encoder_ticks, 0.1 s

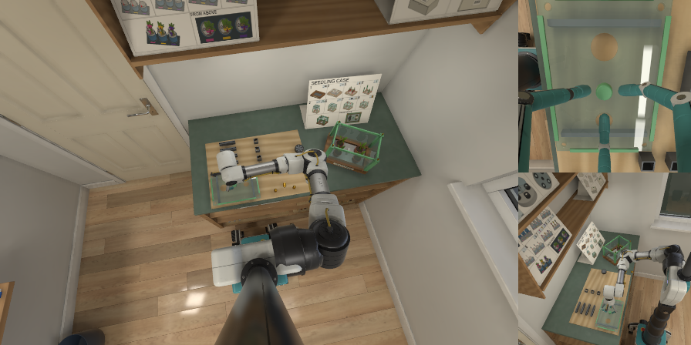R joints 59 19 -89 116 59 -95 124, 406 63 78, 0 0 -100, 87 -49 0, 42, tips 0 -27 199, 24 14 199, -24 13 199. Torso joints 503. Base. Camera 32 -14 1162, 35 -6 -93, -17 -99 0
2714,2265,1040,3365,2720,972,3463,42,0,-27,199,24,14,199,-24,13,199,503,0,0,2048

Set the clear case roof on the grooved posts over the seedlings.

2696,2262,1023,3341,2694,994,3452,42,0,-27,199,24,14,199,-24,13,199,503,0,0,2048
